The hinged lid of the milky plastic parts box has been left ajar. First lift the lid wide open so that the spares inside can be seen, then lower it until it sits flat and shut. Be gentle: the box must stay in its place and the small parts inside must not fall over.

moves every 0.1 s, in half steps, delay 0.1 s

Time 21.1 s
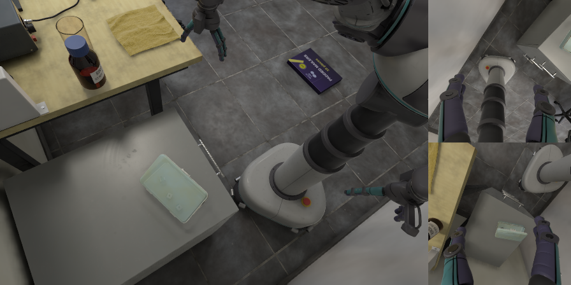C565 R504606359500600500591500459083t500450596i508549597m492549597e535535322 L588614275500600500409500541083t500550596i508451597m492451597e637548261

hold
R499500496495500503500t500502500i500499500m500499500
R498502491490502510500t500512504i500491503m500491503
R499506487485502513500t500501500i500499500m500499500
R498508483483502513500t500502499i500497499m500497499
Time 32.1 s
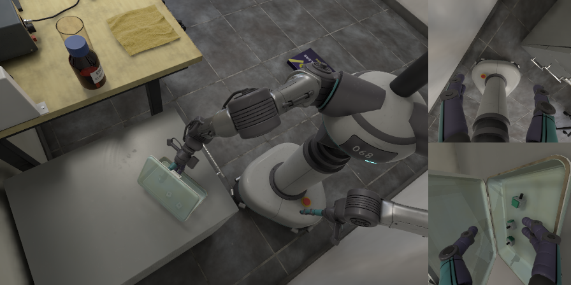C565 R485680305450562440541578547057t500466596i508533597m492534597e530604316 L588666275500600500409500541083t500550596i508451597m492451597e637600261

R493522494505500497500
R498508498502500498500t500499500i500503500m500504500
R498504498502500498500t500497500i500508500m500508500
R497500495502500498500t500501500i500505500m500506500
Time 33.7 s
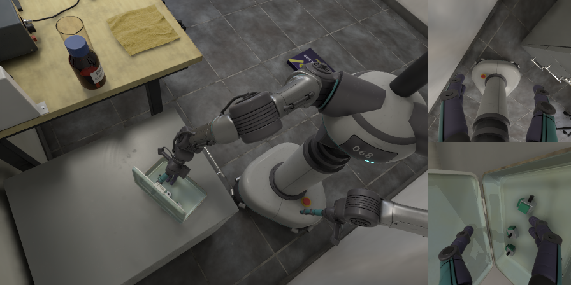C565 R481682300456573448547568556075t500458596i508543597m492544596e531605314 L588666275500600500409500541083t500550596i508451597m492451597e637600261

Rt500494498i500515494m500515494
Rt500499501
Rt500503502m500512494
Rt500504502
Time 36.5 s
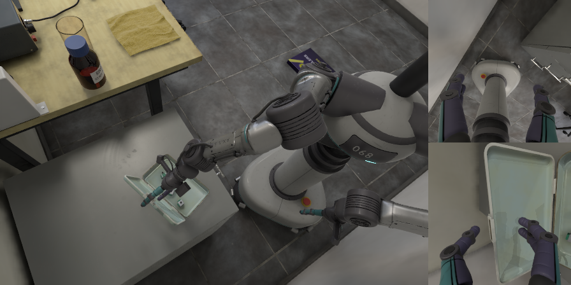C565 R478660286436564457542576550048t500469596i508529597m492529597e545594307 L588666275500600500409500541083t500550596i508451597m492451597e637600261

R500504500502500498500t500507499i500493499m500493499
R500516502512500490500t500505500i500496500m500496500
R498528502518498484500t500499500i500502500m500502500
R493530496513498489500t500495500i500506500m500506500
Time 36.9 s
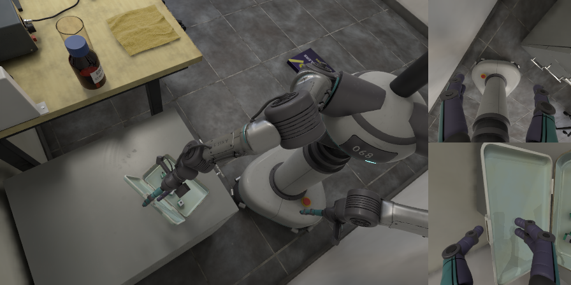C565 R478663286440570461546570554038t500475596i508524597m492524596e542594310 L588666275500600500409500541083t500550596i508451597m492451597e637600261

R492526492502500498500i500506500m500506500
R500514498488498506500t500497500
R508500508479496512500
R511494515474494517500
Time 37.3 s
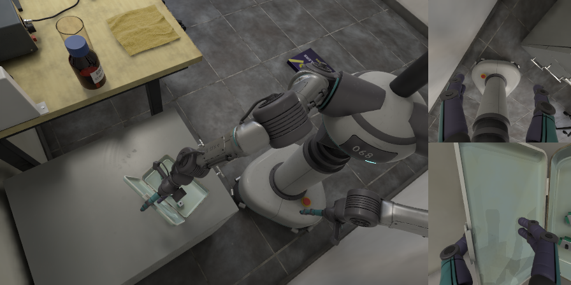C565 R477667285441570460546570555049t500469596i508529597m492529596e541597308 L588666275500600500409500541083t500550596i508451597m492451597e637600261

R513494517471492518500m500501500
R515494518471492518500
R515496518472492516500
R513498517472492516500e480518506
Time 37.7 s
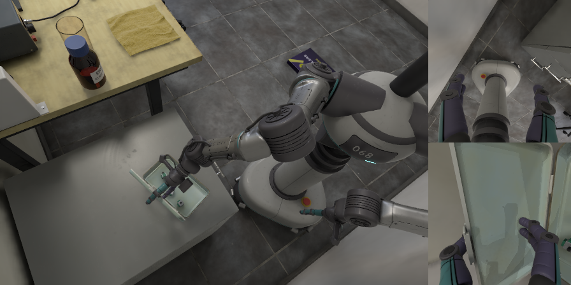C565 R480666289436550442532586539050t500469596i508530597m492531596e543603304 L588666275500600500409500541083t500550596i508451597m492451597e637600261

R513500517471492518500m500499500e475522509
R515500518473490519500
R515502516473490519500
R515504516473490521500
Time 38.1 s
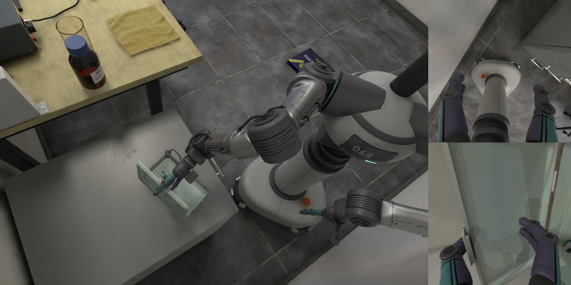C565 R483665293435528429518596521050t500469596i508530597m492531596e538609306 L588666275500600500409500541083t500550596i508451597m492451597e637600261

R515504518475492519500
R516506520485496511500
R518508520493498505500t500501501
R520508523500498500500
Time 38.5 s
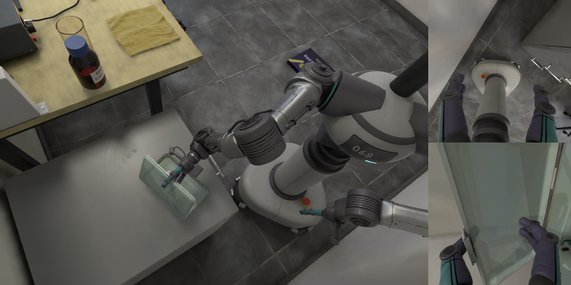C565 R486666296436510424506599508050t500469596i508530597m492530596e534615307 L588666275500600500409500541083t500550596i508451597m492451597e637600261

R520508523505500495500t500502500i500498500m500498500
R518506520510500492500t500504499i500497500m500496500
R516502518513500489500t500512498i500490499m500490499
R515502518513500489500t500522495i500482497m500482497
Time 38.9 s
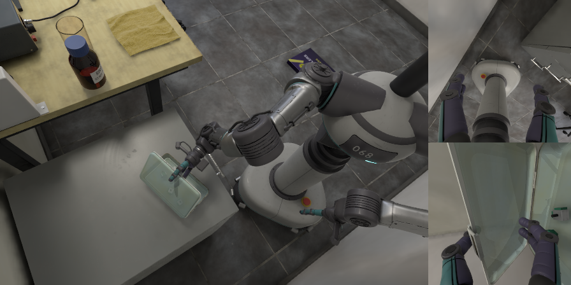C565 R490668301437515424509599511047t500471596i508529597m492529596e534616307 L588666275500600500409500541083t500550596i508451597m492451597e637600261

R513502515510500492500t500499500i500498500m500498500e502490500
R511502513508500493500t500496501i500501501m500501501e500490502
R510502512t500494502i500504502m500504502
R506502510500500500500
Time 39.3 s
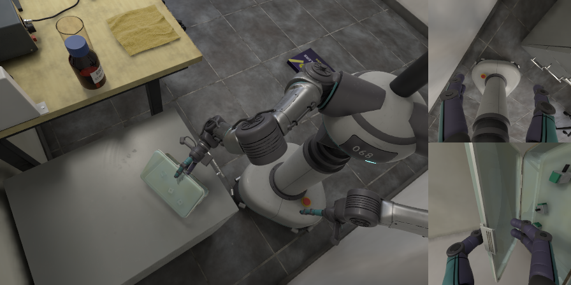C565 R494669305438525426516597520033t500477596i508522596m492521596e535613307 L588666275500600500409500541083t500550596i508451597m492451597e637600261

R505504507498500502500i500498500m500498500
R507504508t500505500i500495500m500495500
R507504508t500505499i500495499m500496499
R505502505498500502500t500515495i500488497m500488497
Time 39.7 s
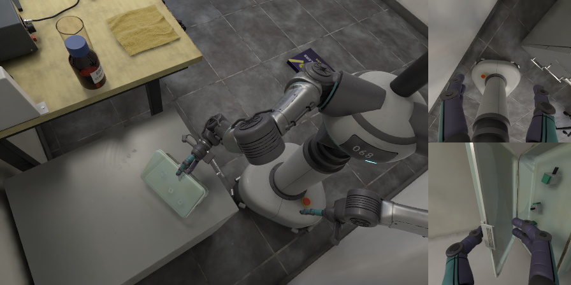C565 R495669306438524426516597519031t500479596i508520597m492520597e534614307 L588666275500600500409500541083t500550596i508451597m492451597e637600261

R505502505497500503500t500502500i500498500m500498500
R505504505t500502501i500497501m500497501
R505502505t500500502i500498501m500498501
R503500505500500498500i500496500
